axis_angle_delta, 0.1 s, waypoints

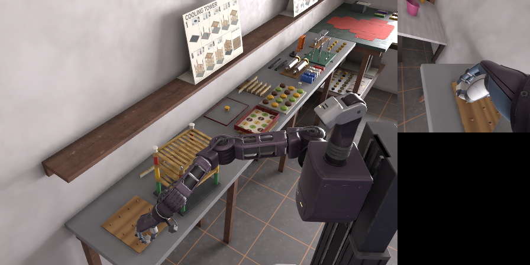R 628 77 75, 0 0 -100, 99 13 0, 10, tips 12 27 104, 21 48 106, 5 50 105, -9 34 50, -18 33 46. Base. Camera 431 783 1090, 3 -79 -61, -100 -4 1

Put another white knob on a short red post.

position: -1.1 -2.1 2.9; rotation: 0.04 0.01 -1.00 1.7; gripper: 0.0; thumb: 0.1 1.2 -0.4; index: -0.1 -0.6 -0.3; middle: -0.1 -0.5 -0.3; ring: 0.0 0.0 -0.2; little: 0.0 0.0 -0.1
base: 0.0 0.0 0.0
